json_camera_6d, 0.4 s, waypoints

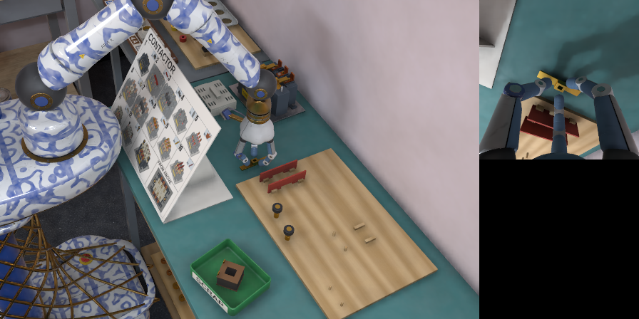R 39 -4 1558, -5 69 72, 86 -34 37, 28, tips 0 -22 147, 19 11 147, -19 11 147. Base. Camera 2006, 4 -68 -73
{"arm": {"position": [0.039, -0.004, 1.558], "rotation": [-0.500, -0.643, 0.579, 0.865, -0.336, 0.374], "gripper": 0.028, "thumb": [0.000, -0.022, 0.147], "index": [0.019, 0.011, 0.147], "middle": [-0.019, 0.011, 0.147]}, "base": [0.000, 0.000, 0.000]}

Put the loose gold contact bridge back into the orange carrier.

{"arm": {"position": [0.038, 0.001, 1.563], "rotation": [-0.501, -0.643, 0.580, 0.865, -0.336, 0.373], "gripper": 0.026, "thumb": [0.000, -0.022, 0.147], "index": [0.018, 0.011, 0.147], "middle": [-0.017, 0.010, 0.147]}, "base": [0.000, 0.000, 0.000]}
